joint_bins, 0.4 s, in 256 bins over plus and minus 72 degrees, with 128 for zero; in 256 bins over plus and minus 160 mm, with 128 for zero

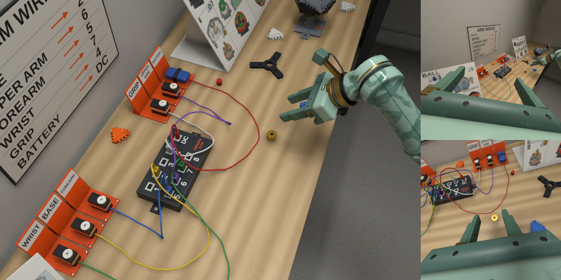R joints 10 20 16 134 61 -112 40, 470 -359 137, 71 -2 -71, -3 -100 0, 48. L joints 14 66 27 126 -89 66 -45, 454 296 404, 65 -72 -24, -76 -63 -18, 110. Torso joints 302. Base. Camera 392 231 826, 25 -52 -82, -92 -39 -4

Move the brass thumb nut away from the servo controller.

129 129 128 129 130 126 130 111 128 128 128 128 128 128 128 255 128 128 128 128
